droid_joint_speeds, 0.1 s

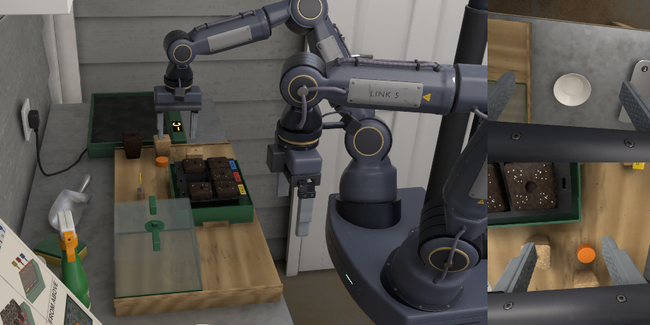R joints 22 26 20 80 -31 74 94, 510 -342 164, 4 -3 -100, 100 1 4, 68. L joints -26 3 -10 93 -19 90 18, 375 215 289, 0 0 -100, 0 100 0, 110. Torso joints 522. Camera 640 1012 822, -19 -86 -48, -98 20 4

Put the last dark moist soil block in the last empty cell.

[0.11, 0.45, -0.09, -0.91, -0.02, 0.25, -0.53, 0.38, 0.00, 0.00, 0.00, 0.00, 0.00, 0.00, 0.00, 0.00, 0.000]
